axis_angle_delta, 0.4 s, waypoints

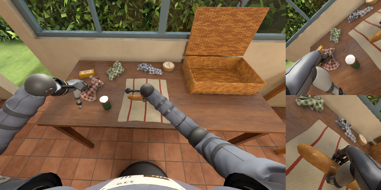R 577 -9 60, 0 0 -100, 100 -3 0, 39, tips 15 19 124, 21 74 125, 4 74 125, -12 73 122, -28 71 109. L 460 300 222, 0 0 -100, -100 0 0, 96, tips 15 12 123, 21 -106 124, 4 -106 125, -13 -107 122, -28 -104 102. Base. Head 0 52. Camera 126 0 665, 62 0 -79, 0 -100 0

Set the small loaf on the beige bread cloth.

right position: -0.1 0.0 -0.4; gripper: 2.5; thumb: -0.1 0.9 -0.1; index: 0.0 -0.7 -0.1; middle: 0.0 -0.3 -0.1; ring: 0.0 -0.2 -0.1; little: 0.0 0.0 0.0
left position: 0.0 0.0 0.1; rotation: -0.17 0.70 0.69 0.1
base: 0.0 0.0 0.0
head: -0.2 0.0
